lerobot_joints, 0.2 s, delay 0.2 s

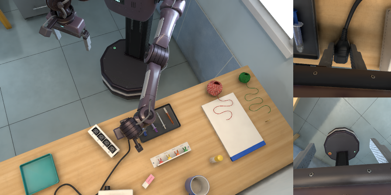R joints 150 -6 -138 64 -85 75 135, 510 -49 330, 0 0 -100, 0 -100 0, 110. L joints 69 2 22 27 -38 -109 -103, 676 227 20, -15 -17 -97, 73 -68 0, 30. Torso joints 596. Camera 896 320 995, -39 -6 -92, -35 93 9
{"right_j1.pos": 150.3, "right_j2.pos": -6.3, "right_j3.pos": -138.3, "right_j4.pos": 64.3, "right_j5.pos": -85.3, "right_j6.pos": 74.8, "right_j7.pos": 134.6, "right_grip.pos": 100, "left_j1.pos": 68.9, "left_j2.pos": 1.9, "left_j3.pos": 22.1, "left_j4.pos": 26.9, "left_j5.pos": -38.5, "left_j6.pos": -108.6, "left_j7.pos": -103.3, "left_grip.pos": 27, "t1.pos": 595.5}

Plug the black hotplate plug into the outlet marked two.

{"right_j1.pos": 146.8, "right_j2.pos": 0.6, "right_j3.pos": -130.3, "right_j4.pos": 67.6, "right_j5.pos": -78.2, "right_j6.pos": 65.9, "right_j7.pos": 139.8, "right_grip.pos": 71, "left_j1.pos": 67.2, "left_j2.pos": -1.6, "left_j3.pos": 29.8, "left_j4.pos": 36.6, "left_j5.pos": -45.7, "left_j6.pos": -113.9, "left_j7.pos": -103.0, "left_grip.pos": 18, "t1.pos": 594.9}
